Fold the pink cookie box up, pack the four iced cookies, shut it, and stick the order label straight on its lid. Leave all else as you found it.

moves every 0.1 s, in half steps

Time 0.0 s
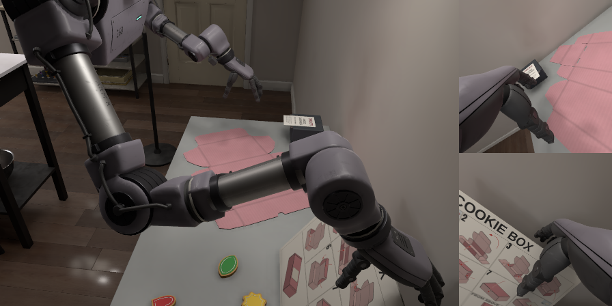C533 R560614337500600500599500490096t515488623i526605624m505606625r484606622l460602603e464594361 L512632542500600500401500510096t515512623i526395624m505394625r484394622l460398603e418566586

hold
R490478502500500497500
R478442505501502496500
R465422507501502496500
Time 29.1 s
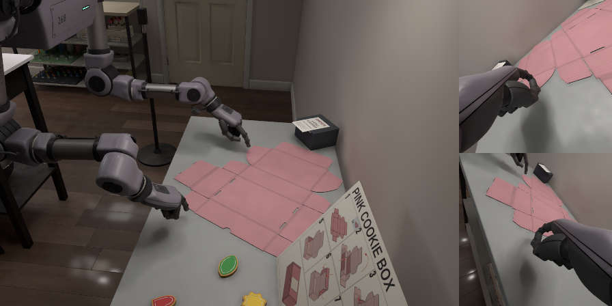C533 R460665423500600500587500550000t532578594i526610621m505540564r489538559l473536555e364610430 L504668522512599494405513527000t533422594i526390621m505460564r489463558l473464554e396613529

B506515483
B511528466
B517541451
B520548442
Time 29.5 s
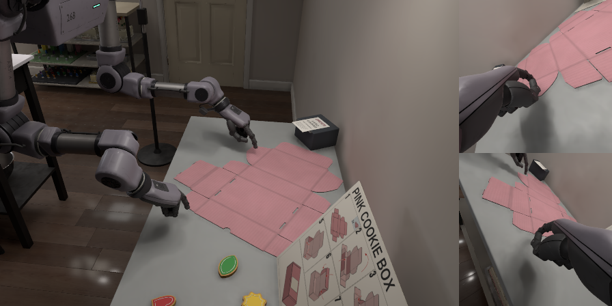C533 R460665425500600500590500544000t532578594i526610621m505540564r489538559l473536555e365610442 L511668521511599493407513534000t533422594i526390621m505460564r489463558l473464554e406613537

B522551438
B520545445
B516537454
B510525469
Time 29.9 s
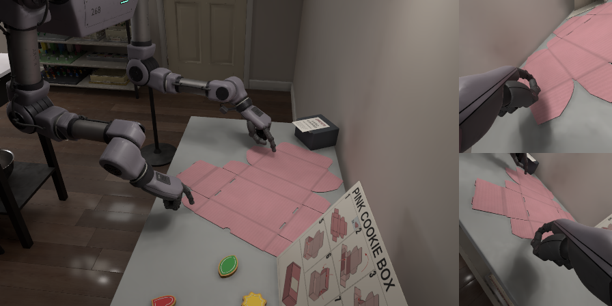C533 R461665433500600500596500527000t532578594i526610621m505540564r489538559l473536555e370610464 L528667518510599491414513549000t533422594i526390621m505460564r489463558l473464554e426613551

B504510487
hold
hold
hold
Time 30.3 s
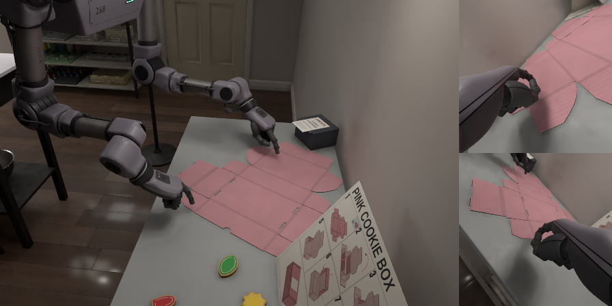C533 R461665433500600500597500524000t532578594i526610621m505540564r489538559l473536555e370610467 L531668516509599491416513553000t533422594i526390621m505460564r489463558l473464554e429613553

hold
hold
hold
L500486500
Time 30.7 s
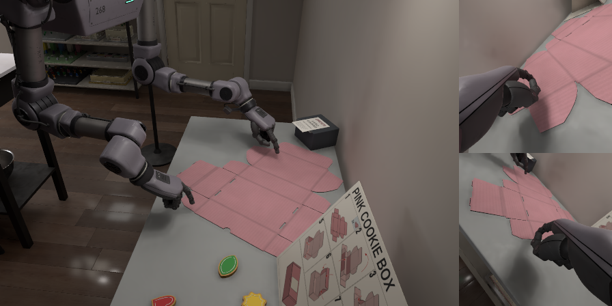C533 R461665433500600500597500524000t532578594i526610621m505540564r489538559l473536555e370610467 L531668517510599491416513553000t533422594i526390621m505460564r489463558l473464554e429613553

L500474500
L500480500
hold
L500498500
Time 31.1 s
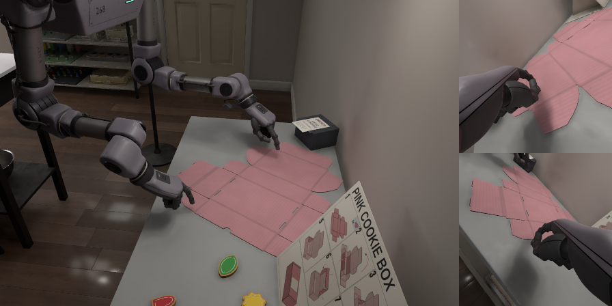C533 R461665434500600500597500524000t532578594i526610621m505540564r489538559l473536555e370610467 L531664517510599491416513553000t533422594i526390621m505460564r489463558l473464554e429613553

hold
hold
Lt505498500i501494498m500501505r500500501
Lt514491497i502483491m500496534r501503516l500501506
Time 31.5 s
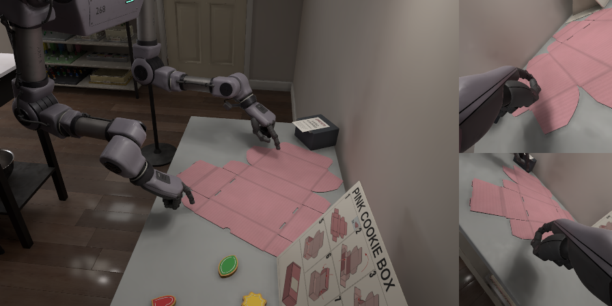C533 R461665434500600500597500524000t532578594i526610621m505540564r489538559l473536555e370610467 L531664517509599491416513553000t534421595i527389621m505460565r489463559l473464554e429613553

Lt520484491i503478486m500454561r499480552l499494532
Lt517480483i503477483m500395538r494426557l492457550
Lt508482482m500398506r491394521l483419527
Lt501490489r492414487l484425501
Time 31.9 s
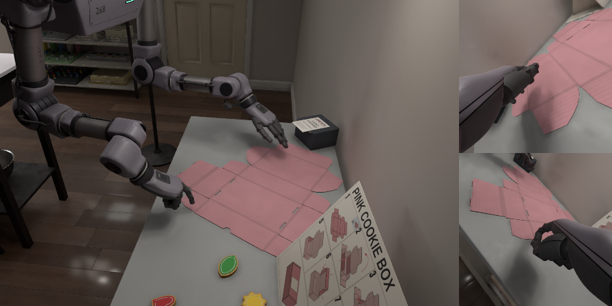C533 R461665434500600500597500524000t532578594i526610621m505540564r489538559l473536555e370610467 L531664517509599491416513553023t557399577i530361602m505361615r482378615l462405603e429613553

Lt500496495i500497496m500482487l491460485
Lt499498498i500497496m500491491r499489490l497486489
Lt499499499m500493493r500496496l498493493
Rt503502500i501506497m500499505r500499501 Ll499496496
